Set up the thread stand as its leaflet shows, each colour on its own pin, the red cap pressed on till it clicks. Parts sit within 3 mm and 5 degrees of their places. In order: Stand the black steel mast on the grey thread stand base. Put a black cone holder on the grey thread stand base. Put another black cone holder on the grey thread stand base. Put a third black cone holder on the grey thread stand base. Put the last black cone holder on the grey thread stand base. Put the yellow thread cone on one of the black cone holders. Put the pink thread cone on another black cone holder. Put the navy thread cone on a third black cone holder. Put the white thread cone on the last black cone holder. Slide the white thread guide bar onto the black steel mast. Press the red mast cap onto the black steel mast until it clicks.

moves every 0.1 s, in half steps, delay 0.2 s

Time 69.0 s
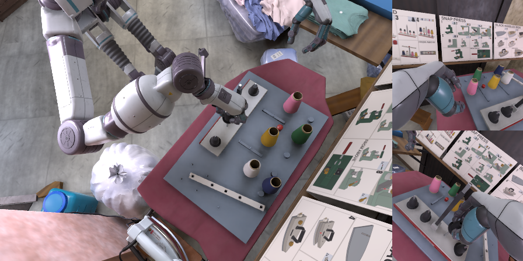C570 R512700335501600500592499460018t520537653i534573655m509576654e389696315 L577688395463581454422500563039t521472653i534412654m509413654e550693539

R500504500
R500504500
hold
hold
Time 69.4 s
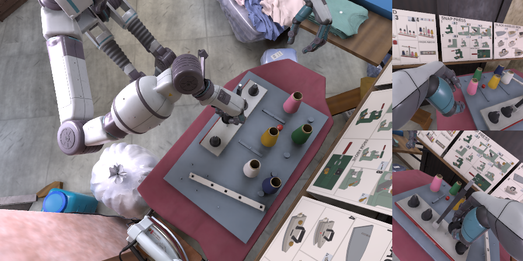C570 R512701335500600500592500460018t520537653i534573655m509576654e388696315 L577687395463581454422500563039t521472653i534412654m509413654e550693539

Rt504514496
hold
R500502500
R502510498502500498500
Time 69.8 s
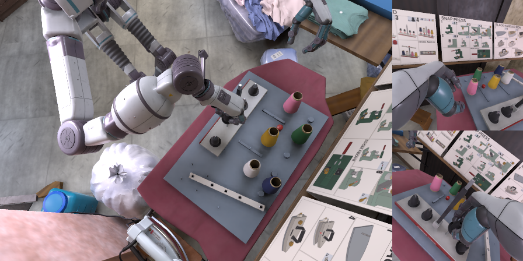C570 R512701335500600500592500461018t521537653i534574655m509576654e388696315 L577687395463581454422500563039t521472653i534412654m509413654e550693539

R502514498
R502514498
R500512500500500498500
R500516500
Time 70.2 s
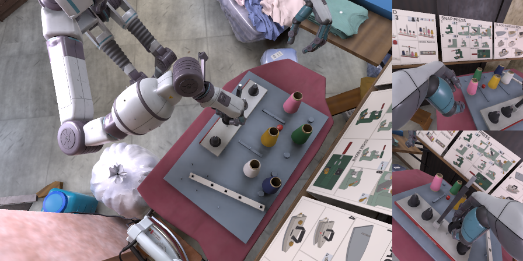C570 R512703335501600501592500460018t521537653i534574655m509576654e388698316 L577687395463581454422500563039t521472653i534412654m509413654e550693539

R500524500
R500538500
R500550500e484518503
R500554500
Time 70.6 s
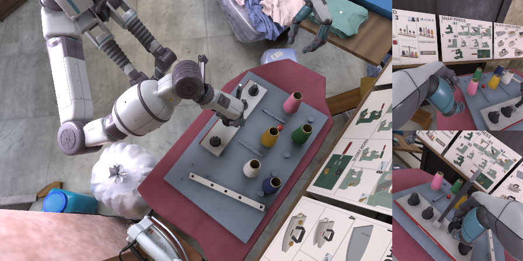C570 R512708335501600501592499460018t521536653i534574655m509576654e386700316 L577687395463581454422500563039t521472653i534412654m509413654e550693539

R500548500
R500538500
R500524500
hold
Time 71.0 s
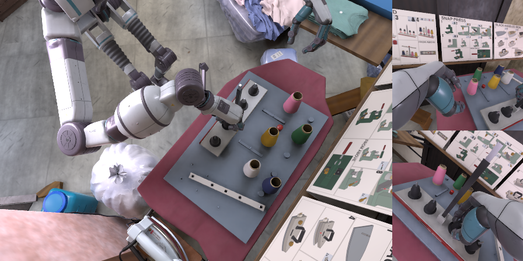C570 R512718335501600501592499460018t521536653i534574655m509575654e383704317 L577687395463581454422500563039t521472653i534412654m509413654e550693539

R500502500
hold
hold
Rt501507499i499496499m500497499
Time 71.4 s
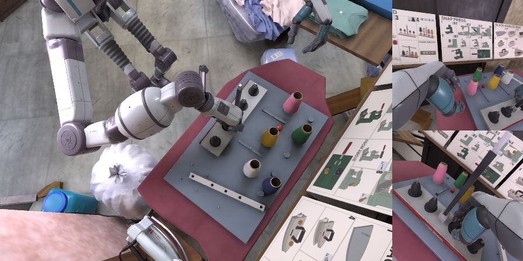C570 R512719335502600501592499460019t521536653i534574655m509576654e383705317 L577687395463581454422500563039t521472653i534412654m509413654e550693539

Rt500499500i500499500m500499500
Ri500501500m500501500
hold
Rt501500500i500501500m500502500
Rt500499500i500502500
Rt500495500i500506500m500506500
Rt500491500i499512499m500509500
Rt500489500i499514499m500512500
Rt500489500i499513500m500512500
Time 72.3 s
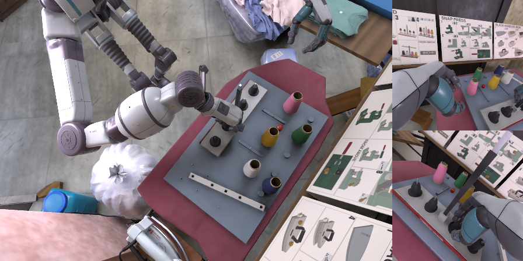C570 R512719335502600501592499460027t521532653i535578655m509580655e383705317 L577687395463581454422500563039t521472653i534412654m509413654e550693539

Rt500490500i500511500m500511500
Rt500494500
Rt501498500
Rt501501500
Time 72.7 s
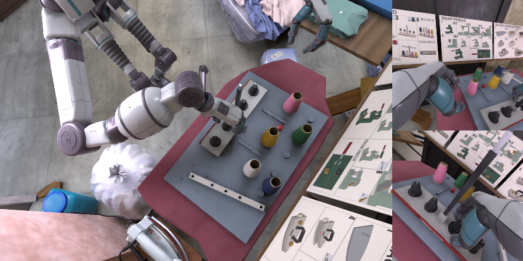C570 R512719335502600501592499460055t521519653i534594655m509594655e383705317 L577687395463581454422500563039t521472653i534412654m509413654e550693539

R500490500
R500470500t500501500
R504446498
R506430497502504498500
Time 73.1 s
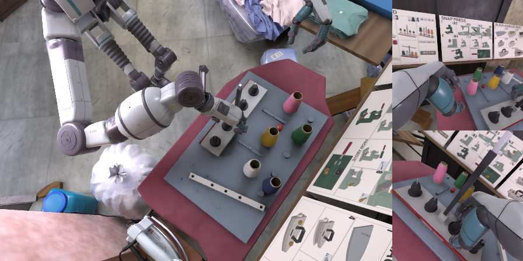C570 R512718335502600501592499460057t522519653i534597654m509597655e383704317 L577688395463581454422500563039t521472653i534412654m509413654e550693539

R513432491507510493500e517472493
R521448484513520487500
R530470476517526483500
R532486475518530481500
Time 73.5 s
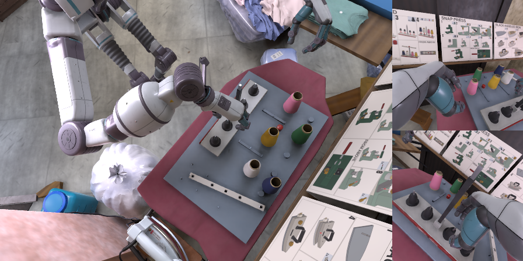C570 R514705334505600504590497456057t521519653i534597654m509597655e387699316 L577687395463581454422500563039t521472653i534412654m509413654e550693539

R532496475518530481500
R532496479518530479500
R532498479518530479500
R532498477518530479500
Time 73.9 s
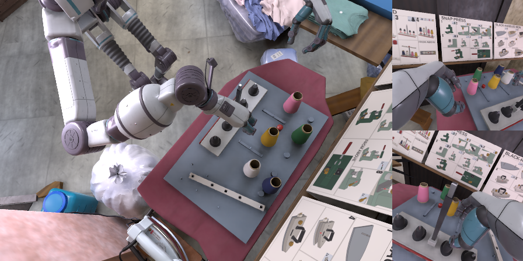C570 R522702329519597514578494438057t521519653i534597654m509597655e389704318 L577688395463581454422500563039t521472653i534412654m509413654e550693539

R530500476518530481500
R530500478518530481500
R532500479518530481500
R532500479518530481500
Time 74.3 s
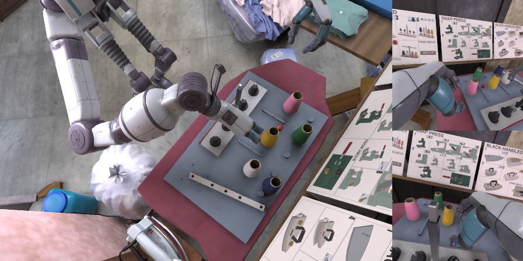C570 R528701325536591521563493422057t521519653i534597654m509597655e391709321 L577688395463581454422500563039t521472653i534412654m509413654e550693539

R532498479516530481500e517524515
R530500482516528481500e517522515
R525500484513524485500
R519500488509518489500
